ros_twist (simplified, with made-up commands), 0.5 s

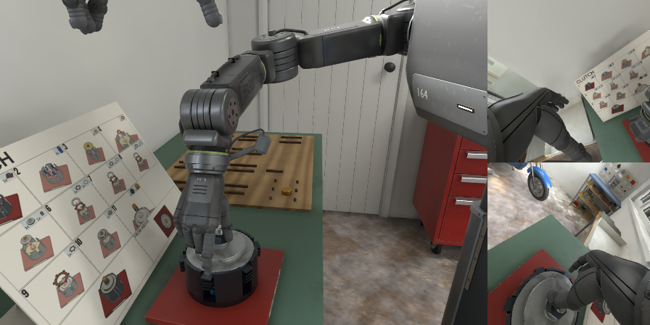R 508 117 104, -6 -20 -98, 27 94 -21, 29, tips 27 15 103, 12 77 105, 5 36 62, -8 34 56, -18 32 50. L 537 226 420, 0 0 -100, -100 0 0, 81, tips 13 10 103, 18 -89 104, 3 -90 105, -11 -90 102, -24 -88 86. Base. Camera 478 526 410, -4 -92 -38, -100 5 -3

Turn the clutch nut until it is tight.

right_twist: {linear: {x: -0.001, y: -0.010, z: -0.001}, angular: {x: 0.00, y: 0.00, z: 0.00}}
right_gripper: {position: 0.046}
right_thumb: {thumb_x: -0.013, thumb_y: -0.016, thumb_z: -0.005}
right_index: {index_x: 0.000, index_y: 0.000, index_z: 0.000}
right_middle: {middle_x: 0.000, middle_y: 0.000, middle_z: 0.000}
right_ring: {ring_x: 0.000, ring_y: 0.000, ring_z: 0.000}
right_little: {little_x: 0.000, little_y: 0.000, little_z: 0.000}
left_twist: {linear: {x: 0.003, y: -0.003, z: 0.000}, angular: {x: 0.00, y: 0.00, z: 0.00}}
left_gripper: {position: 0.081}
left_thumb: {thumb_x: 0.000, thumb_y: 0.000, thumb_z: 0.000}
left_index: {index_x: 0.000, index_y: 0.000, index_z: 0.000}
left_middle: {middle_x: 0.000, middle_y: 0.000, middle_z: 0.000}
left_ring: {ring_x: 0.000, ring_y: 0.000, ring_z: 0.000}
left_little: {little_x: 0.000, little_y: 0.000, little_z: 0.000}
cmd_vel: {linear: {x: 0.001, y: -0.001}, angular: {z: -0.004}}
